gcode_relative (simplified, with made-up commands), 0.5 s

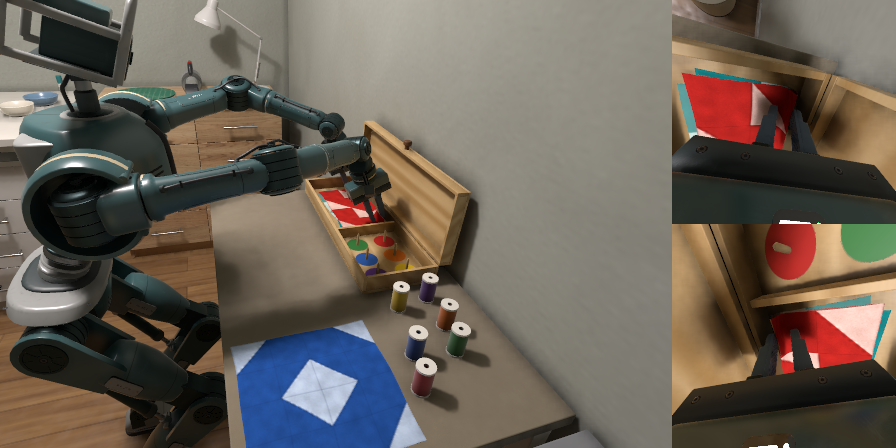R 661 2 835, 37 0 -93, -93 -3 -37, 20. L 657 191 837, 37 0 -93, 93 1 37, 20. Base. Camera 249 -860 1354, 28 82 -51, 95 -29 5

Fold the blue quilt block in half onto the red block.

T1 G91 G1 X-0.9 Y-0.2 Z12.9 A0.0 B0.0 C0.0 S27.5
T2 G91 G1 X-1.9 Y-0.2 Z13.5 A0.0 B0.0 C0.0 S26.6
